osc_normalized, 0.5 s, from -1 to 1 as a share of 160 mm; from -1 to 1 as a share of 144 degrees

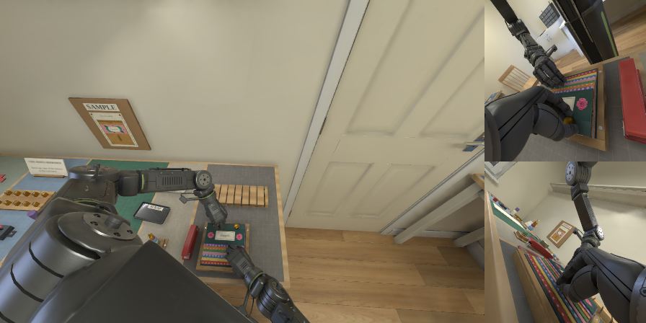R 270 204 40, 17 63 -76, 20 73 65, 0, tips 8 35 102, 17 38 104, 3 42 107, -10 51 101, -23 40 92. L 335 305 50, 0 1 -100, 33 94 1, 13, tips 16 -25 105, 21 -50 106, 5 -52 106, -8 -34 54, -18 -33 48. Base. Head 33 46. Camera 119 44 739, 58 38 -72, 54 -84 0

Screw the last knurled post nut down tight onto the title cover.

[-0.002, 0.001, 0.000, 0.000, 0.000, 0.000, 1.00, 0.000, 0.000, 0.000, 0.000, 0.000, 0.000, 0.000, 0.000, 0.000, 0.000, 0.000, 0.000, 0.000, 0.000, 0.000, 0.004, 0.006, 0.000, 0.002, -0.002, 0.294, 0.37, -0.015, 0.031, -0.005, -0.001, -0.047, -0.002, 0.000, -0.038, -0.007, 0.000, 0.000, 0.006, 0.000, 0.000, 0.000, 0.001, -0.001, 0.000, 0.000, 0.000]
